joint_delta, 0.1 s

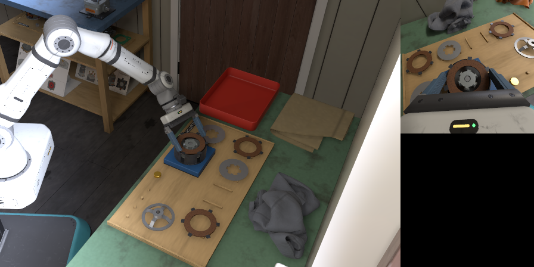R joints -19 35 99 -65 45 -66, 695 70 103, 50 -51 -70, -72 -69 -1, 103. Torso joints 392. Base. Camera 683 -1056 1188, 3 73 -68, 100 1 5

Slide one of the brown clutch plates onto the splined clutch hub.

R500500500500500500507
